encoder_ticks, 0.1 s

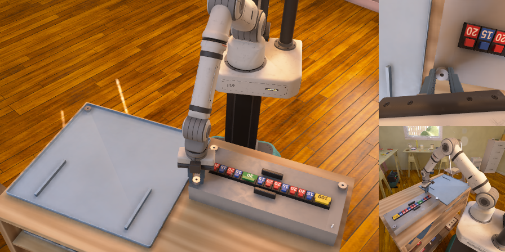R joints 10 46 96 0 38 167, 624 -97 884, 0 0 -100, -6 100 0, 24. Torso joints 556. Base. Camera 1563 72 2003, -72 -14 -68, -18 98 -2
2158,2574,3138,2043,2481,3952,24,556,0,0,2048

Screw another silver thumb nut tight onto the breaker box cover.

2158,2577,3137,2043,2479,3941,34,556,0,0,2048
